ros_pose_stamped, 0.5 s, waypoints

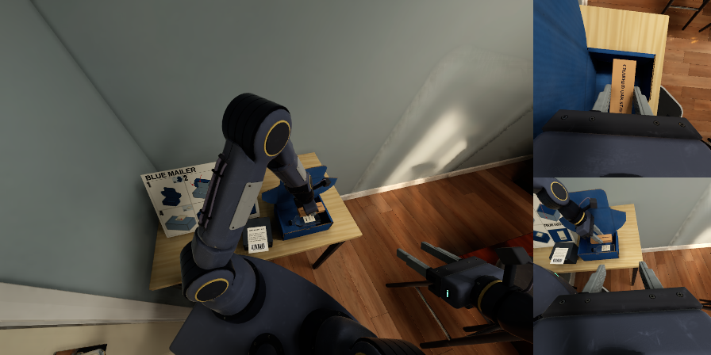R 313 -231 336, 58 50 -65, 65 -76 -1, 60. L 443 30 120, 25 -28 -93, -76 -65 0, 38. Base. Camera 39 33 784, 55 28 -78, 45 -89 0
right_pose: {position: {x: 0.3130, y: -0.2305, z: 0.3358}, orientation: {x: -0.851, y: -0.312, z: -0.394, w: 0.148}}
right_gripper: {position: 0.0604}
left_pose: {position: {x: 0.4432, y: 0.0300, z: 0.1201}, orientation: {x: 0.892, y: -0.410, z: 0.174, w: 0.079}}
left_gripper: {position: 0.0380}
base: {forward: 0.0000, left: 0.0000, turn_left: 0.000}

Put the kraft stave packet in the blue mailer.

right_pose: {position: {x: 0.3126, y: -0.2299, z: 0.3360}, orientation: {x: -0.851, y: -0.313, z: -0.395, w: 0.148}}
left_pose: {position: {x: 0.4422, y: 0.0287, z: 0.0778}, orientation: {x: 0.892, y: -0.410, z: 0.174, w: 0.080}}
left_gripper: {position: 0.0003}
base: {forward: 0.0000, left: 0.0002, turn_left: 0.000}
